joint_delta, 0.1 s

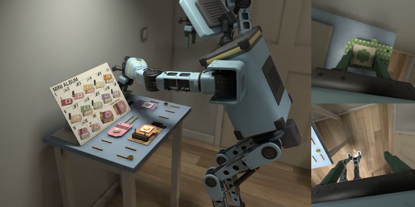R joints 12 137 32 108 -46 81 -144, 439 -305 286, 0 0 -100, 0 -100 0, 110. L joints 114 9 -83 53 67 -77 -133, 716 88 47, 33 1 -95, 3 -100 0, 57. Torso joints 355. Base. Camera -253 1552 813, 41 -80 -44, -89 -45 0

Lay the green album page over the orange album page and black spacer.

L538497488537504436652490 B500500500
